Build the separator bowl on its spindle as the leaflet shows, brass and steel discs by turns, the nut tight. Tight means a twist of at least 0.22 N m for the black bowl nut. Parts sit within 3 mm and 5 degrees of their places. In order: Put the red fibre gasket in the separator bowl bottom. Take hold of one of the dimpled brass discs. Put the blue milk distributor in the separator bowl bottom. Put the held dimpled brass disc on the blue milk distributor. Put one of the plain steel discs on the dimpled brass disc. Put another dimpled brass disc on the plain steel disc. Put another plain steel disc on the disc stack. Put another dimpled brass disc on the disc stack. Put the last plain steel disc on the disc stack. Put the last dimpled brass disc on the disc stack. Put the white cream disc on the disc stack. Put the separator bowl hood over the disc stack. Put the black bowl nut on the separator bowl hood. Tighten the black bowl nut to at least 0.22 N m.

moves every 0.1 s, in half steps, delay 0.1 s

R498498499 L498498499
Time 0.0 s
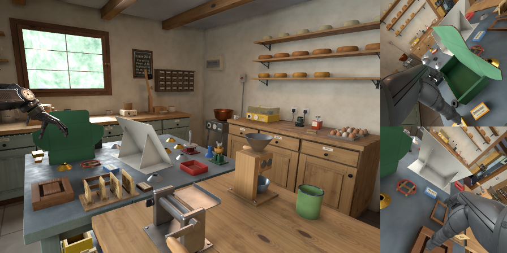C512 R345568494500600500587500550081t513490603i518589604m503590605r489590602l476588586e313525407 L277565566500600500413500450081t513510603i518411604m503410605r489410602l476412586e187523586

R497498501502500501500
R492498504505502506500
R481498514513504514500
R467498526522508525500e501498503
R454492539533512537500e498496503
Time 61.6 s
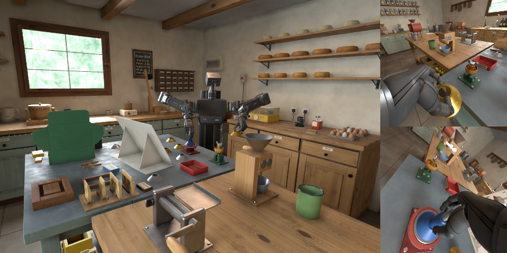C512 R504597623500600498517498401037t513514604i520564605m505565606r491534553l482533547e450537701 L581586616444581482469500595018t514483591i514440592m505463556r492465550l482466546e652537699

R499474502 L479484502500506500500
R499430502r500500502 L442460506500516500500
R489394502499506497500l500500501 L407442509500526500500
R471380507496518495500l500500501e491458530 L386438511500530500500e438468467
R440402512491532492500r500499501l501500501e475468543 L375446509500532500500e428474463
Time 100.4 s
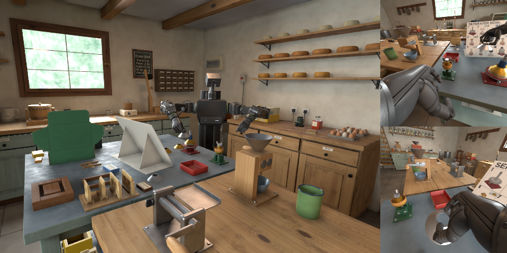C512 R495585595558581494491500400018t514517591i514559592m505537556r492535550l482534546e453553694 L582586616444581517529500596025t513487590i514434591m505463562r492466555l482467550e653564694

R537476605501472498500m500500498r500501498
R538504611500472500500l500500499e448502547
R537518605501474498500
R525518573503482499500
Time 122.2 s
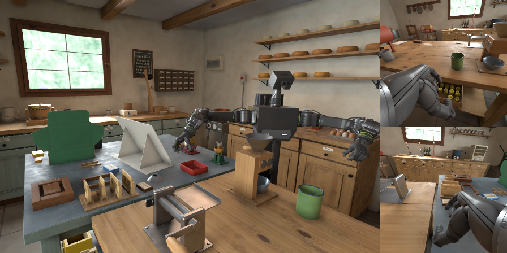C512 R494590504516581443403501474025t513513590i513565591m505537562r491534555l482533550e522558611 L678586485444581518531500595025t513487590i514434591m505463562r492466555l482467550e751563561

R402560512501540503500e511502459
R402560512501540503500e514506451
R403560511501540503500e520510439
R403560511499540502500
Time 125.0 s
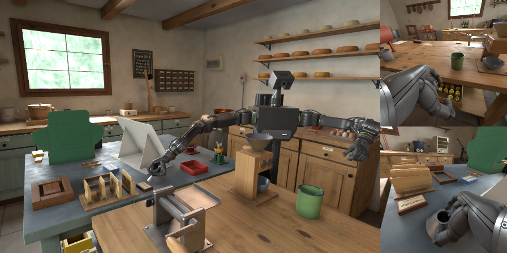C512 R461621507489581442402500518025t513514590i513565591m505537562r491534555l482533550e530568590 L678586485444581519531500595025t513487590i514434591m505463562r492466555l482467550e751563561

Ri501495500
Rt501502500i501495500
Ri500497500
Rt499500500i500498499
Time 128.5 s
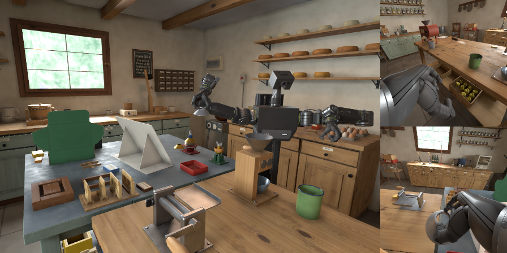C512 R519534513523581446408500461018t514518591i514559592m505538553r492536547l482535543e525541611 L678576522443581482471500596025t513487590i514434591m505463562r492466555l482467550e766555579

R579388513500478500500t499503498i501495498e539410500
R580390511500478500500t499501499i501496499m500499501r500499501l501500501e546412497
R581390512500478500500m500499502r500499502e553414497
R581390512498478499500m500499503l501499502e558416496
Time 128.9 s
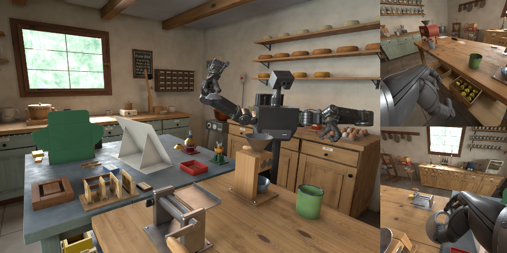C512 R533515515530581450414500449018t514518591i514559592m505537554r492536548l482535544e531526611 L678576522443581482471500596025t513487590i514434591m505463562r492466555l482467550e766555579

R583392513498478499500r500499502e564418495
R589400515498478499500e566424499
R597414521500478500500e564432503
R607440528500478500500e548450511
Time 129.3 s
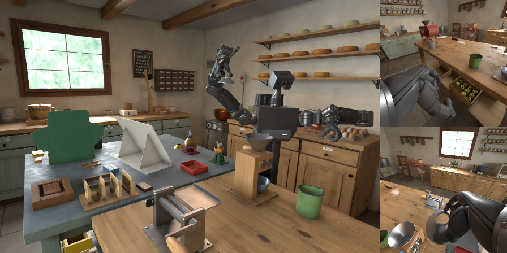C512 R548496517536581454422500438018t513517591i514559592m505537556r492535550l482534545e542511611 L678576522443581482471500596025t513487590i514434591m505463562r492466555l482467550e766555579

R613468537500478500500t500503499i501495498e528470519
R610504542498478499500m500500499r500501499e499496523
R606536544500478500500t500504498i501494497l500501499e475518519
R593562545500478500500t500505498i500493497m500501498r500501498e458534515
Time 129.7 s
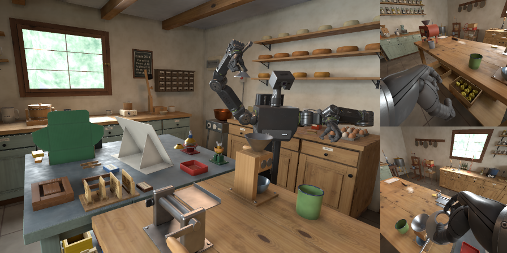C512 R566491522541581458429500429018t513517591i515559592m505537556r492535550l482534545e548505614 L679576522443581482471500596025t513487590i514434591m505463562r492466555l482467550e766555579

R584578543501478498500l500500498e455542513
R579588544501478498500m500501498r500501498l500500498e455546508
R579590544501478498500e456550497
R577592543501478498500e461550493
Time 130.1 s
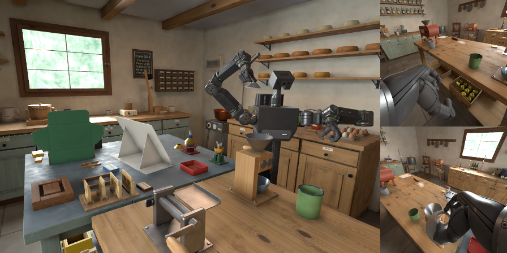C512 R584506530547581464440499420019t513517591i514559592m505538554r492536548l482534543e541511617 L679576522443581483471500596025t513487590i514434591m505463562r492466555l482467550e766555579

R575592542501478498500e465550483
R575592542500478500500
R574592544500478500500e476540481
R576592545501478498500e482534480
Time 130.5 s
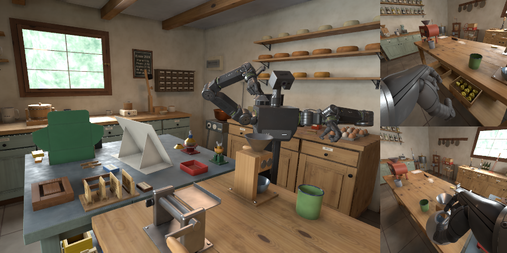C512 R598522537551581471450499413019t513517591i514559592m505538553r492536547l482534543e535519615 L679576522443581482471500596025t513487590i514434591m505463562r492466555l482467550e766555579

R571586542501480498500
R550560530501486498500
hold
hold
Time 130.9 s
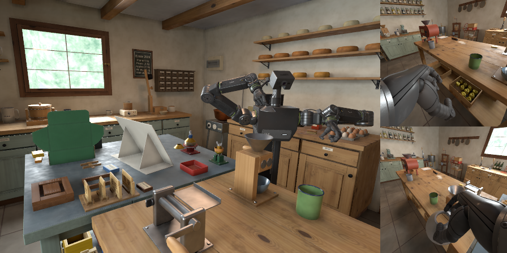C512 R609535543553581476459500409019t513517591i514559592m505538553r492536547l482534543e532523613 L679576522443581482471500596025t513487590i514434591m505463562r492466555l482467550e766555579

Rt500503498i501495498
Rt500502499i501496499m500499501r500499501l500500501
Rm500499502r500499502l500500502
R501500503m500499503
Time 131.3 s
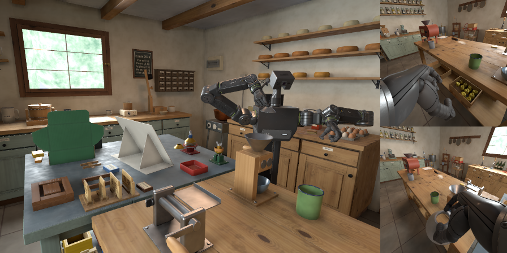C512 R609536544554581477460500408019t514518591i514559592m505537554r492536548l482534543e532523612 L679576522443581482471500596025t513487590i514434591m505463562r492466555l482467550e766555579

Rr500499502l501499502 B498498496
B491493485
B482485469
B473478454
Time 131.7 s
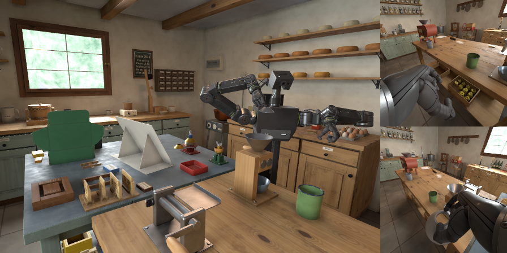C512 R606536547553581476457501410018t514518591i514559592m505537556r492535550l482533545e530523616 L674577523443580485474500596025t513487590i514434591m505463562r492466555l482467550e764555579

B466472442
L494496505 B461469435
B459468431
B460468432
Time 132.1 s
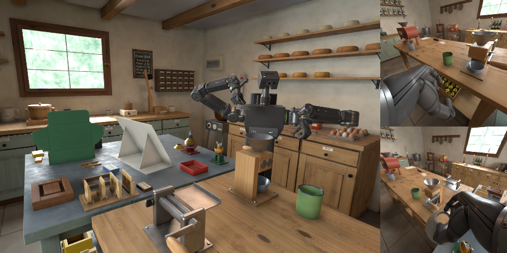C512 R577536574548581466442500419018t514518591i514559592m505537556r492535550l482533546e518524651 L640576539441581495491500600025t513487590i514434591m505463562r492466555l482467550e742555576

B463470437
B469475446
B476481458
B485487474
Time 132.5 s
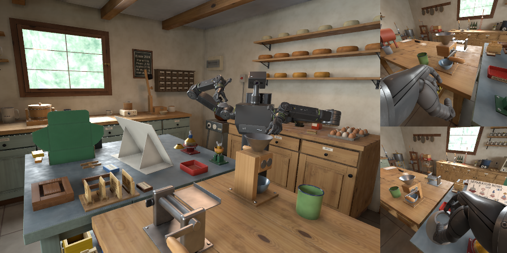C512 R557536602542581458429500429018t514518591i514559592m505537556r492535550l482533546e511524693 L614576556441581504508501600025t513487590i514434591m505463562r492466555l482467550e717555577

B494495490
hold
hold
hold
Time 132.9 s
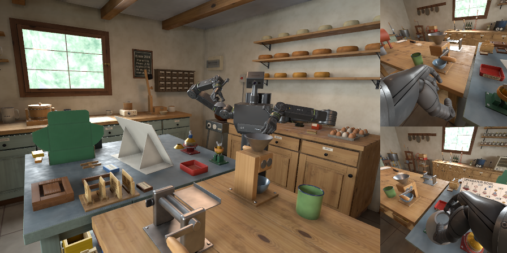C512 R553536609540581457426500433018t514518591i514559592m505537556r492535550l482533546e511523703 L607576561441581507512500599025t513487590i514434591m505463562r492466555l482467550e711555578

hold
hold
hold
hold
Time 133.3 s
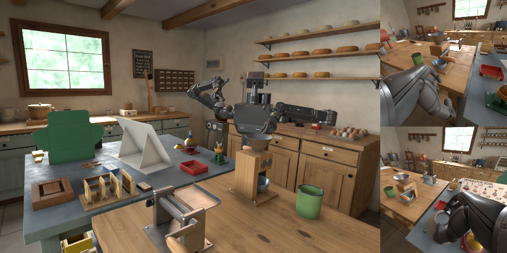C512 R553536610540581457426500433018t514518591i514559592m505537556r492535550l482533546e510523703 L607576562441581507512500599025t513487590i514434591m505463562r492466555l482467550e711555578

B500499499
B501493492
B503482479
B504470466
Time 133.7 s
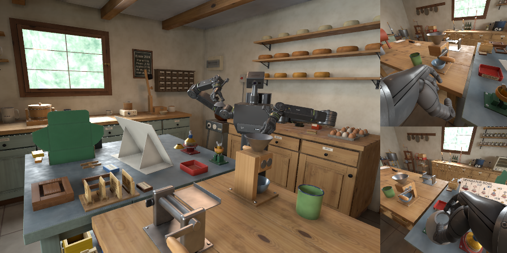C512 R551536611539581456425500434018t514518591i514559592m505537556r492535550l482533546e510523705 L604576562441580508514500599025t513487590i514434591m505463562r492466555l482467550e709555577

B505459454
B505450443
B505443435
B506438429
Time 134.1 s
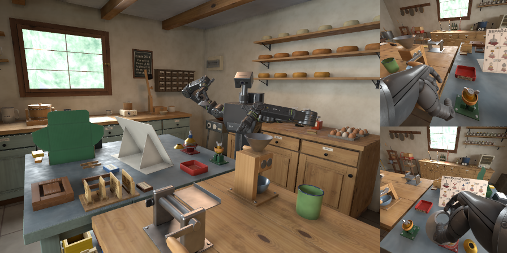C512 R522536631532581451416500446018t514518591i514559592m505537556r492535550l482533546e498524727 L568576575443581517529500596025t513487590i514434591m505463562r492466555l482467550e678555574

B506436427
B506436427
B505439430
B505444436
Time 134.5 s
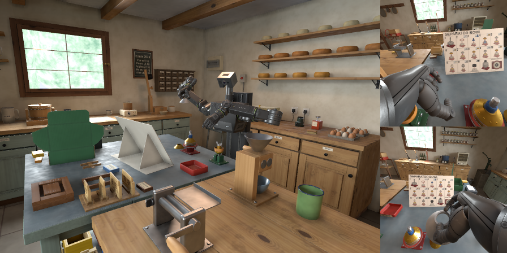C512 R492536663522581446407500463018t514518591i514559592m505537556r492535550l482533546e486524766 L526576599448581527547500588025t513487590i514434591m505463562r492466555l482467550e629555578

B505451445
B505461456
R506498495 B504472468
B502484481
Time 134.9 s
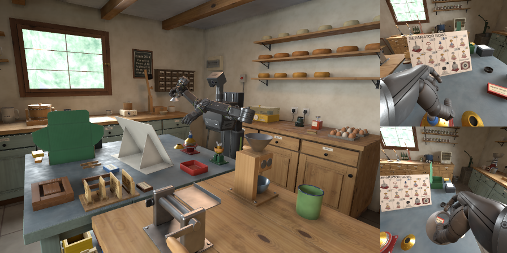C512 R470536699512581442402500480018t514518591i514559592m505537556r492535550l482533546e483523798 L492576629454581536562500579025t513487590i514434591m505463562r492466555l482467550e592555588

hold
hold
hold
hold
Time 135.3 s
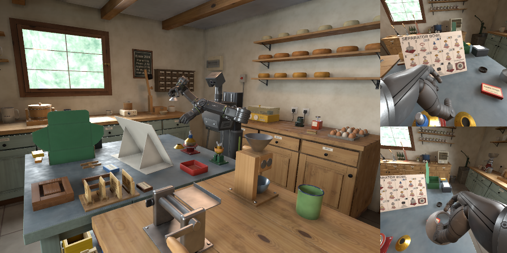C512 R469536701510581442402500482018t514518591i514559592m505537556r492535550l482533546e483523804 L489576632454580537563500577025t513487590i514434591m505463562r492466555l482467550e585555591

hold
hold
hold
hold
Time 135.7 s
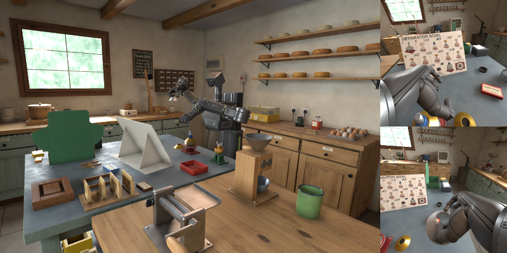C512 R468536702511581442402500482018t514518591i514559592m505537556r492535550l482533546e483524804 L489576632454581537563500577025t513487590i514434591m505463562r492466555l482467550e585555591

hold
hold
R517518468500492500500 L471480482500518500500
R532536432500484500500e472482452 L440460461500534500500
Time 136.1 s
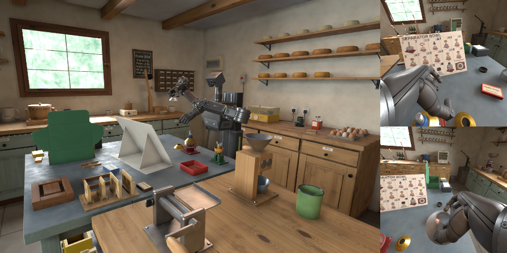C512 R468536702511581442402500482018t514518591i514559592m505537556r492535550l482533546e483524804 L488576632454581538564500577025t513487590i514434591m505463562r492466555l482467550e585555591

R543550406500476500500 L417446445500546500500
R545554400500474500500 L410442440501548503500
R546554401498474499500t500503498i500495498 L409440442501550503500
R550552403498474499500i500494498l500501500 L410438443499550504500
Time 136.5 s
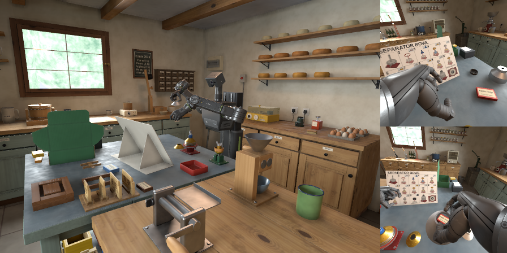C512 R475545686518581445405500469018t514518591i514559592m505537556r492535550l482533546e478519794 L474568623467581549582499557025t513487590i514434591m505463562r492466555l482467550e579553591

R550552403498474499500t501504498m500500499r499501499l500501499e477476404 L410438443501550503500
R548554402497474501500i501493498m500501498r499501498e478480398 L414444448501546503500
R546554401497474501500m500500498l500500498e481488394 L441460466501532503500
R545554403498474499500t499504498m500500498r500501498l500501498e481496390 L471480485
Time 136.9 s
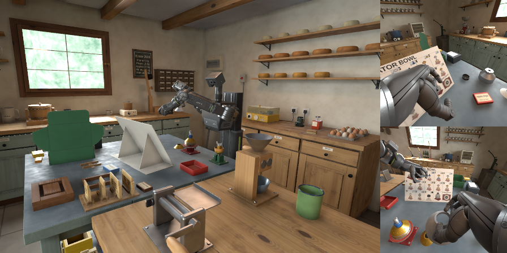C512 R482553670525581448410500457018t515518591i514560592m505537555r491535549l482534545e473515777 L461559615481581556594499533025t513487590i514434591m505463562r492466555l482467550e561552594

R548554402498474499500m500500498
R551552401498474499500
R549552400497476501500 L502498501499500502500
R546554401497476501500e495526387
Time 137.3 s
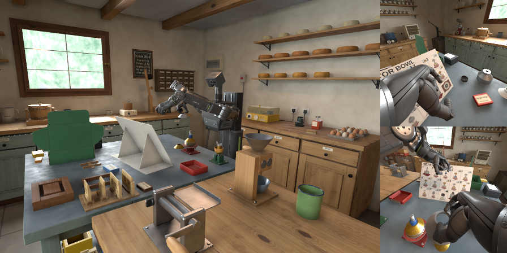C512 R491564650535581453419501442018t514518591i514560593m505537553r491536548l482535543e470515758 L457556613484580557596500527025t513487590i514434591m505463562r492466555l482467550e556551596

R545554400497476501500e501530389
R546554401498474499500e507536391
R546552401498476499500e511542393
R544550409497476501500e515546401
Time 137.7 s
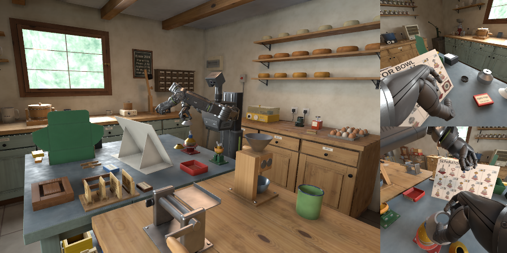C512 R499573632541581459429501430018t514518591i514560593m505537553r491536547l482535543e470519738 L457556613484581557596500527025t513487590i514434591m505463562r492466555l482467550e556551596

R531534437497484501500
R516516470
hold
hold
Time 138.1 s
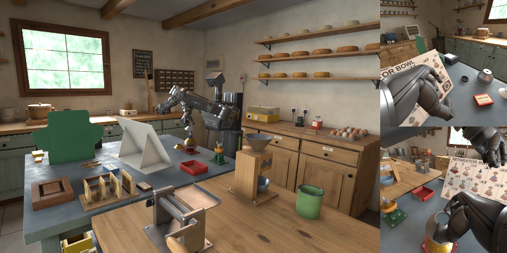C512 R504579622545581463435501424018t514518591i514560593m505537553r491536547l482535543e472525725 L457556612484580557596500527025t513487590i514434591m505463562r492466555l482467550e556551596

Rt499502499i501495498m500500501l500499501
Rt499501499m500500502r500499502l500499502
Rm500500503
R499500504r500499502
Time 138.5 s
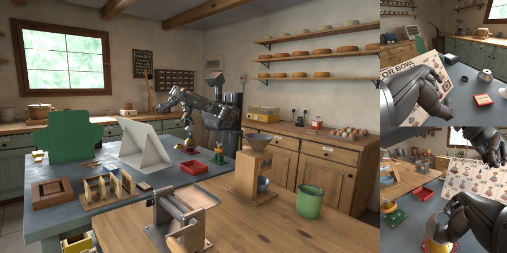C512 R504579622545581462435500424018t514518591i514559592m505537554r492536549l482534544e472525725 L457556613484581557596500527025t513487590i514434591m505463562r492466555l482467550e556551596

R498500506
hold
hold
hold
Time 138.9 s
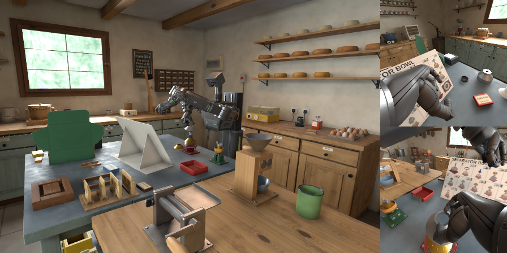C512 R504579622545581462435500424019t514517591i514559592m505537556r492535550l482534545e472525725 L457556613484581557596500527025t513487590i514434591m505463562r492466555l482467550e556551596

R502524501m500500501r500500501l501499501
R502548501
R502570501
R501576503e486546481
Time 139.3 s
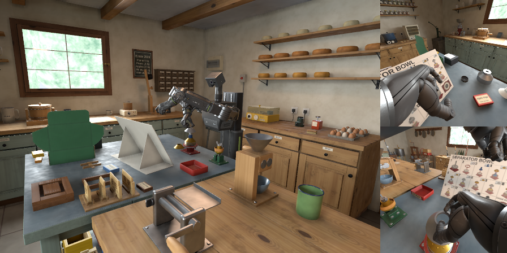C512 R504584622545581462435500424019t514517591i514559592m505537557r492535551l482533546e471527724 L457556613484581557596500527025t513487590i514434591m505463562r492466555l482467550e556551596

R502566504e487544484
R502552504
R502540504
R501534503
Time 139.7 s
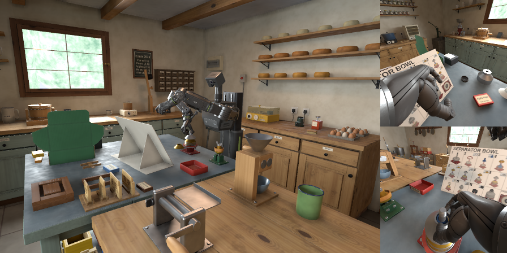C512 R504596622545581462435500424019t514517591i514559592m505537557r492535551l482533546e469535721 L457556613484581557596500527025t513487590i514434591m505463562r492466555l482467550e556551596

R501522503
R501510503
hold
hold
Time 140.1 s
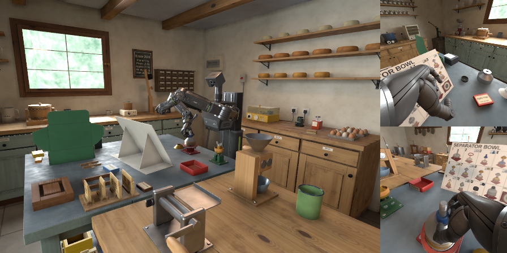C512 R504600622545581462435500424019t514517591i514559592m505537557r492535551l482533546e467539720 L457556613484581557596500527025t513487590i514434591m505463562r492466555l482467550e556551596

hold
Ri500498499
Rt501500500i500501500
Rt500499500
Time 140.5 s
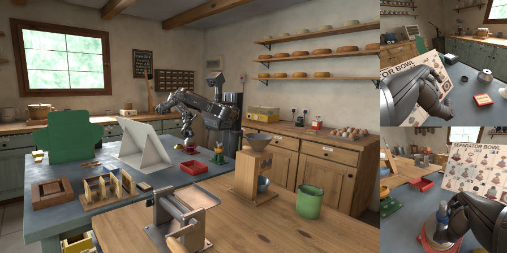C512 R504600622545581462435500424018t513517591i514559592m505537557r492535551l482533546e467539720 L457556613484581557596500527025t513487590i514434591m505463562r492466555l482467550e556551596

Rt500498500i500502500
Rt499495500i499505500m500500501r500500501l500500501
Rt499497500i499505500m500499503r500499502
Rt500498500m500499504r500499503l500499502
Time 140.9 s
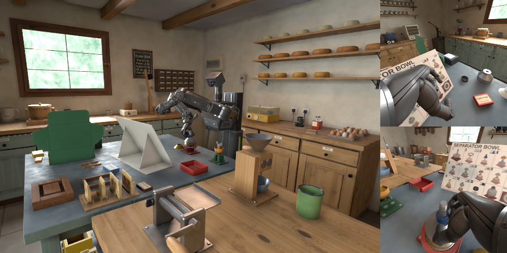C512 R504600622545581462435500424022t513515591i514562592m505537557r492535551l482533546e467539720 L457556613484581557596500527025t513487590i514434591m505463562r492466555l482467550e556551596

Ri500502499m500500504l500499502
R501480503r500500502
R501444503r500500502l500500501e513454509
R499410504m500500501l500500501e522430518
